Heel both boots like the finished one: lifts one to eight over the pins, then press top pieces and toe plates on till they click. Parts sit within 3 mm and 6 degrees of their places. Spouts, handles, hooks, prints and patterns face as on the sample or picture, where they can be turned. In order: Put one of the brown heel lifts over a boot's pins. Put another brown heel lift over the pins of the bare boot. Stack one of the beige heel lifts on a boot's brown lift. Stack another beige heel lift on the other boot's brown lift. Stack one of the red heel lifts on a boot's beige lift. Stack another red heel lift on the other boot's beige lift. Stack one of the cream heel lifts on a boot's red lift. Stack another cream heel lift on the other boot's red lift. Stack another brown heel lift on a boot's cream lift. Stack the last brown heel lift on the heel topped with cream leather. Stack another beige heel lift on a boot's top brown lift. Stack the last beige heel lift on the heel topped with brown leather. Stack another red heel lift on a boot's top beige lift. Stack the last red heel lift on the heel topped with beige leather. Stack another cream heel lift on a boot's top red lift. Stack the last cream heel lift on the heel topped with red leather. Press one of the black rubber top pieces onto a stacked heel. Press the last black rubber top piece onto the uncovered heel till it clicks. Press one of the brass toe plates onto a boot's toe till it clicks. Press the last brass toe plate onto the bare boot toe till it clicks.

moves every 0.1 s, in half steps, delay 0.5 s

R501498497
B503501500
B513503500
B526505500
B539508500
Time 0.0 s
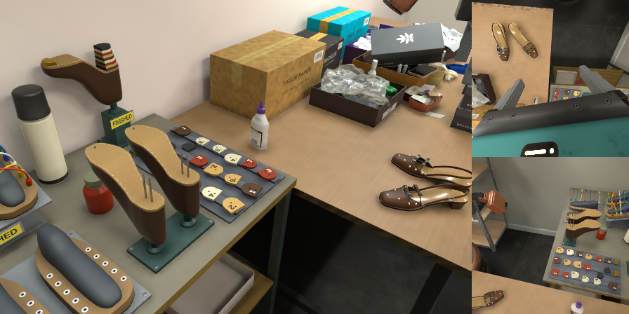C535 R604562411500600500465500406110

B549510500
B557512500
B563514501
R503496497 B566514501
B566514500
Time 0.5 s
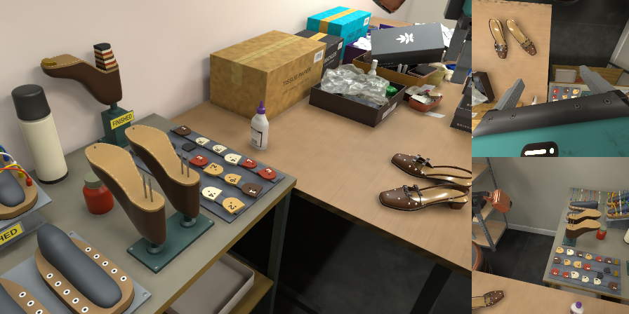C535 R598562412500600500465500406110

B563513500
B557512500
B549511500
B539508500
B527506500
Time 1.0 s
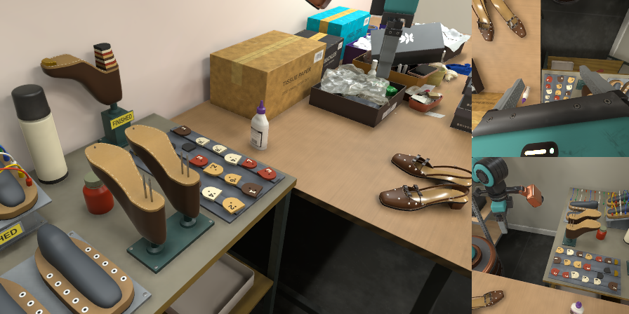C535 R566562416500600500465500406110

B513503501
hold
hold
hold
hold
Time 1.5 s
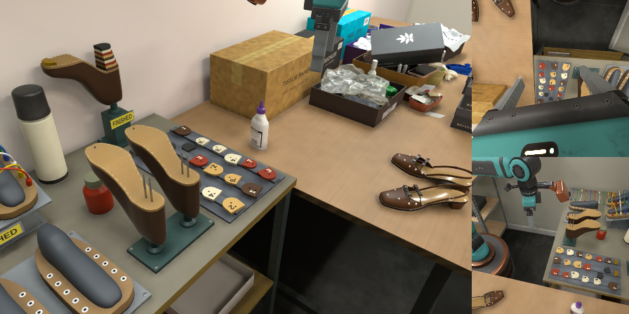C535 R540562420500600500465500406110

hold
hold
R493502505500500500460
R481508517500500500460
R459522540500502500460
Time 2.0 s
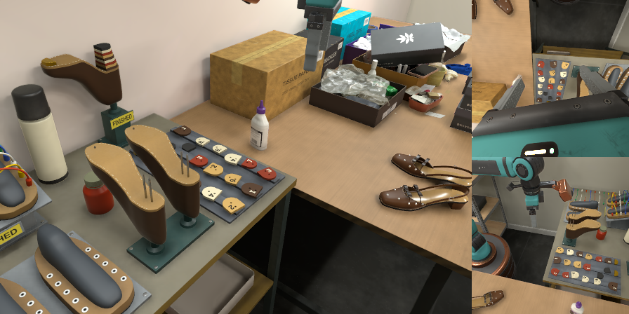C535 R539562421500600500465500406110

R437534561500504500477
R416548583500510500500
R401560598500514500500
R392568607500518500500
R388570609500520500500
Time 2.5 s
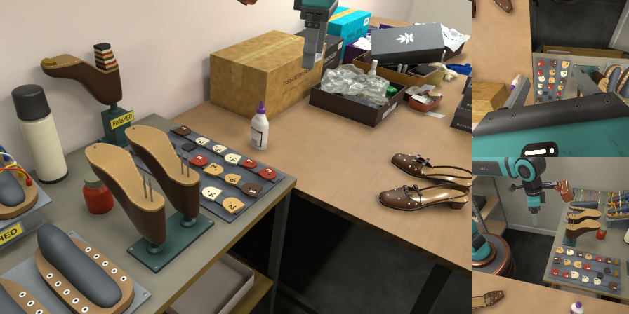C535 R537563422500600500465500406073

R388572609503520501500
R389572610503520501500
R389574610503520501500
R387574611500520500500
R387576609500520500500
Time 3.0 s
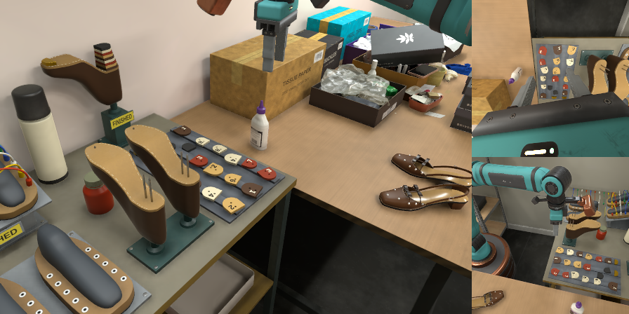C535 R519574440500600499457499410061

R390574608500520500500
R400568599501516502500
R414560586
R434544564503506501500
R456530544
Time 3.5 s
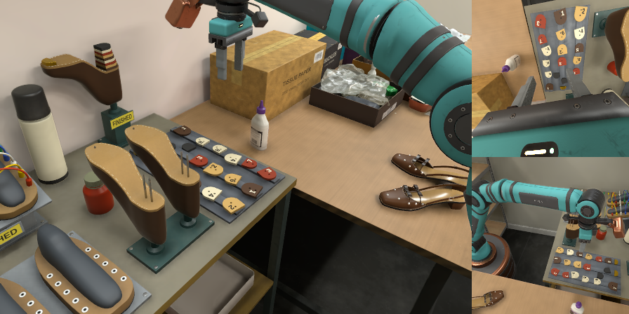C535 R496589463500600499445500417061

R477514521
R491504509500500500500
hold
hold
hold
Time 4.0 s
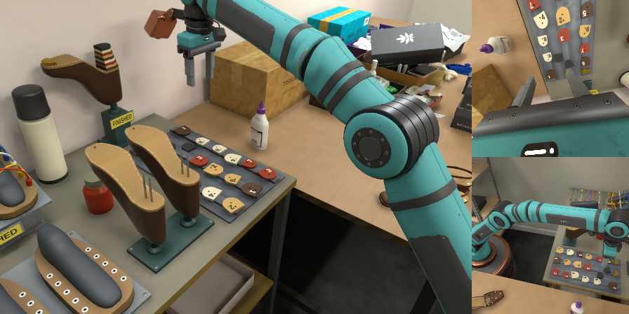C535 R478602482500600499438500422061

hold
hold
hold
R504494494
hold
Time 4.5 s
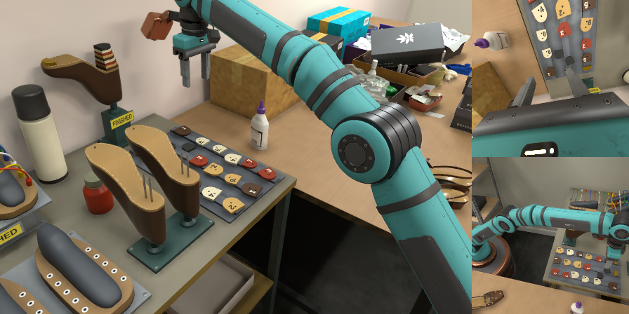C535 R475604484500600500437500422061

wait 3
R499506503
R492516508
R481540522500502500500
R470560535500504500500
R458588549500508500500
R452606559500510500500
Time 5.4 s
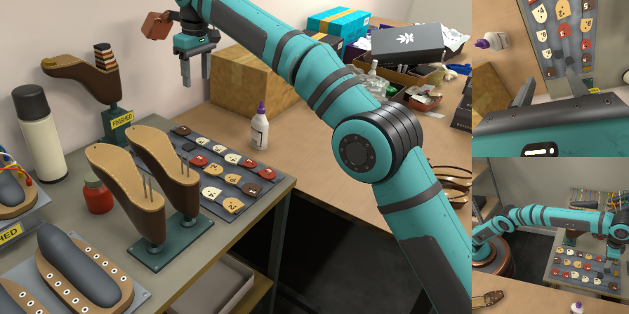C535 R476603484500600500437500422061

R451624557500512500500
R457630552500512500500
R469624538502510499500
R480608524503508501500
R490582511
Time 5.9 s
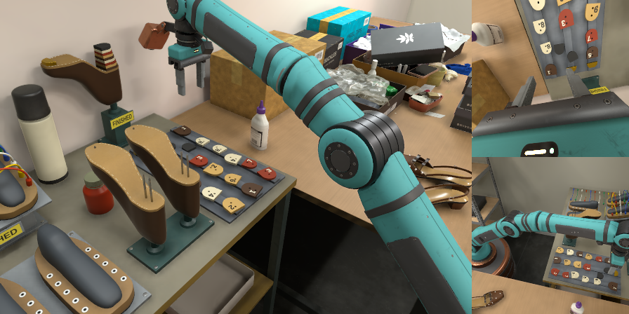C535 R470614490500600499435500424061

R496554502
R500528500
R501512497
hold
hold
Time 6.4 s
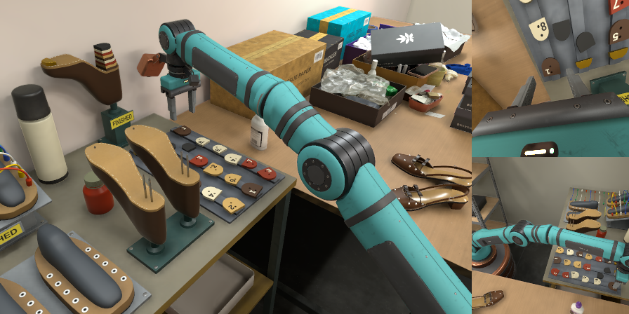C535 R463641499500600500430500429061

hold
R501506497
R502518499
R502530499
R502536499
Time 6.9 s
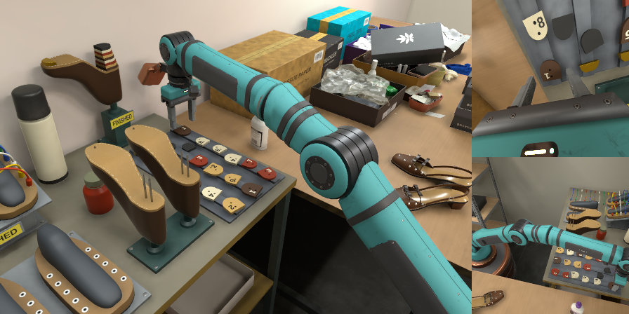C535 R463645500500600500430500429061

R501530497
R501520497500500500475
hold
hold
hold
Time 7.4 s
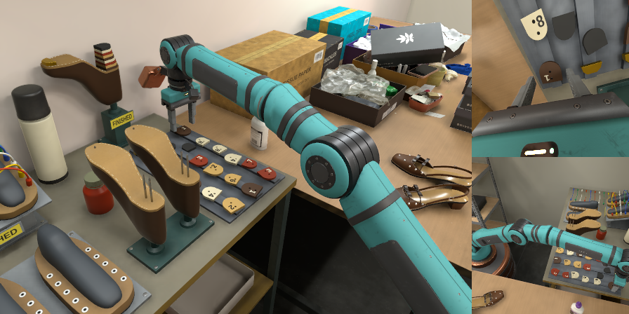C535 R463649500500600500430500429061

R501498497
R501486497
R500470496
R503438481
R506410460
R512388429500498500500
R519376400
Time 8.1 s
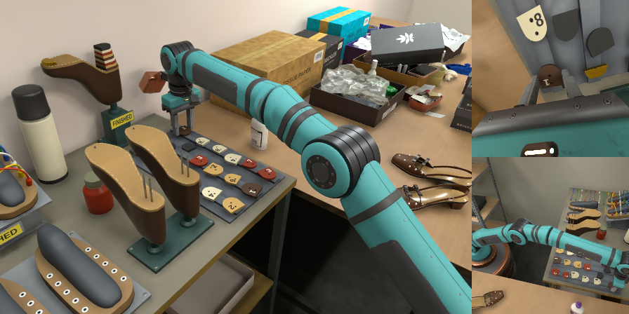C535 R463652500500600500430500429045

R522378377500496500500
R522382363500494500500
R522390357500494500500
R524398352500494500500
R524404347500494500500
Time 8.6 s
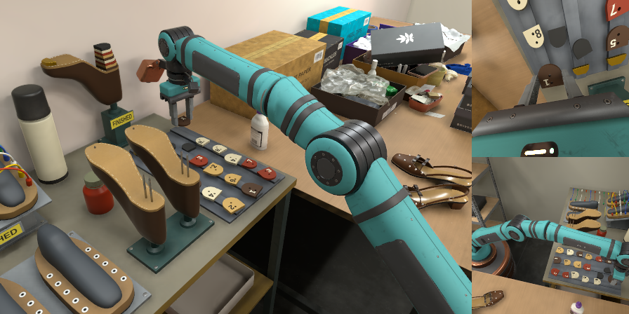C535 R463638493500600500430500429045

R526408346500494500500
R526412342498492501500
R528418341498492501500
R527426335
R527434335500494500500
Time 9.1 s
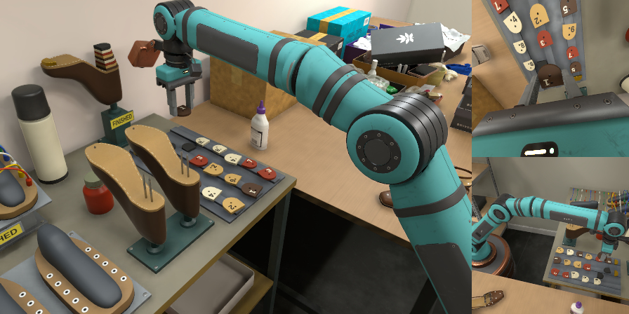C535 R467616466500600500433500426045

R526450331500494500500
R527468333500494500500
R525500353
R521526384
R513542426
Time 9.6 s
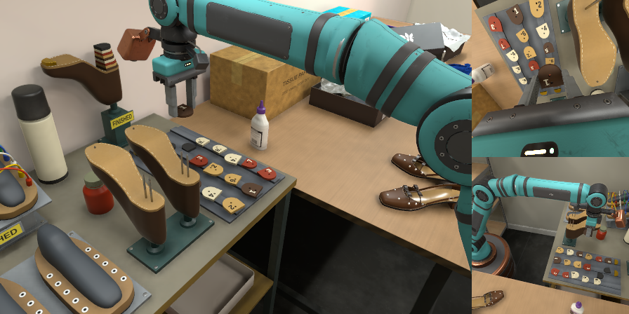C535 R472600434500600500436500423045

R506542460
R503528483
hold
R503502497
hold
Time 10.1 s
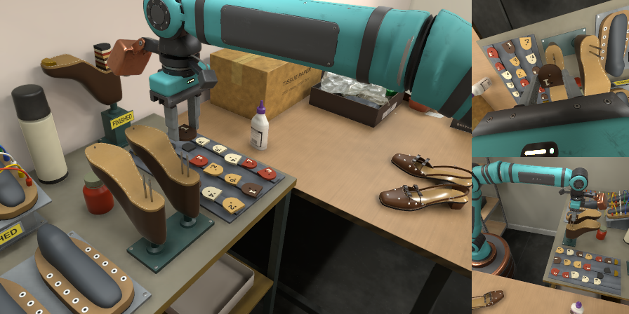C535 R477599404500600500439500421045

hold
R502504499
R504512498500498500500
R504522498
R502528499
R501540497
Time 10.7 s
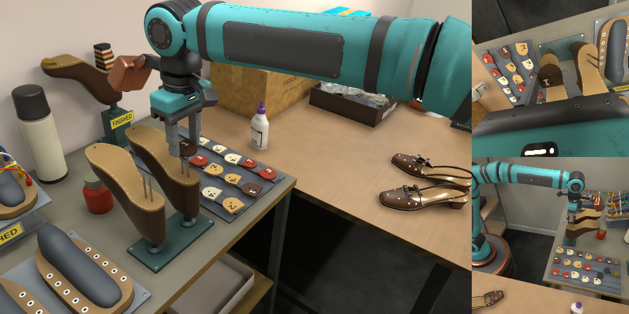C535 R477603402500600500439500421045

R501554497
R501560497
R501558497
R501544497
R501530497
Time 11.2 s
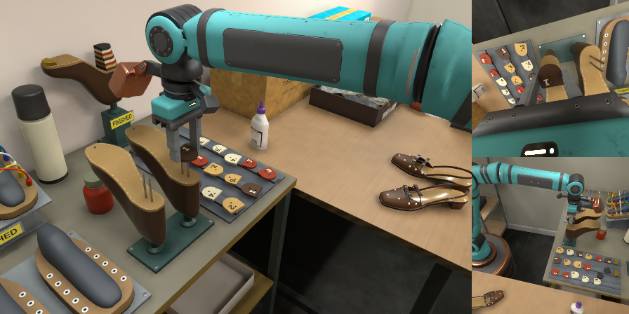C535 R478607402500600500439500421045

hold
hold
hold
hold
R501498497500500500513
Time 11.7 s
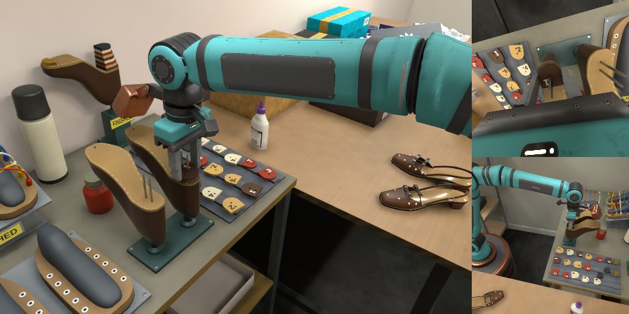C535 R478618402500600500439500421045

R501494497
R502484499
R502468499
R502440499
R502412499
R507390501
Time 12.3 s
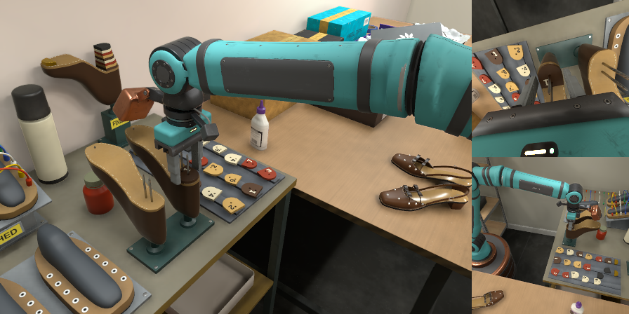C535 R477619402500600500439500421058

R514382507
R530406519500498500500
R550440535500496500503
R574494553500494500500
R592538564500492500500
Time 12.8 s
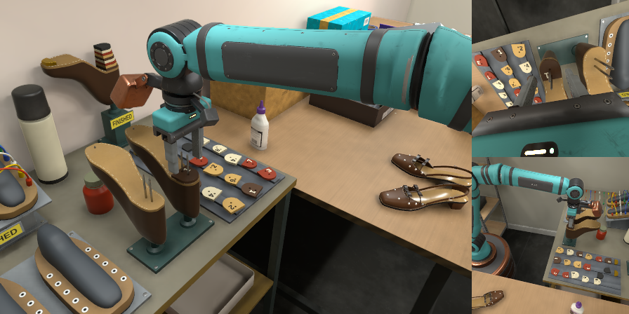C535 R477610402500600500439500421058

R599576570500490500500
R601598569500488500500
R595614565502488499500
R589624563502488499500
R582630558502488499500
